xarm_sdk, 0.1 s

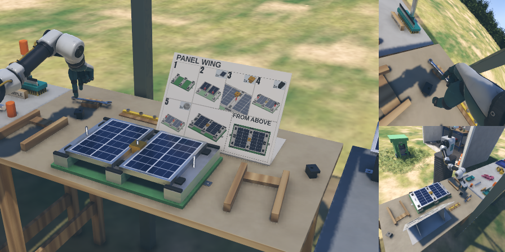R 630 -492 113, -2 1 -100, 99 14 -2, 35, tips 15 12 125, 15 81 125, 6 44 75, -10 40 66, -21 39 59. Base. Camera -864 -1152 811, 87 15 -47, 17 -98 2
arm.set_servo_cartesian([629.8, -491.8, 113.3, -178.9, -0.5, 98.3])
arm.set_gripper_position(313)
arm.move_thumb(15.4, 11.9, 124.5)
arm.move_index(14.9, 81.1, 125.3)
arm.move_middle(6.2, 43.6, 74.6)
arm.move_ring(-9.8, 40.0, 66.3)
arm.move_little(-20.7, 38.9, 59.4)
base.move(0.0, 0.0, 0.0)

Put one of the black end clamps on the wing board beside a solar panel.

arm.set_servo_cartesian([636.9, -484.0, 113.3, -180.1, -0.1, 101.0])
arm.set_gripper_position(311)
arm.move_thumb(15.4, 11.8, 124.5)
arm.move_index(15.0, 81.0, 125.3)
arm.move_middle(6.4, 43.7, 74.0)
arm.move_ring(-9.9, 40.1, 65.8)
arm.move_little(-20.7, 38.9, 59.0)
base.move(0.1, -0.1, 0.0)
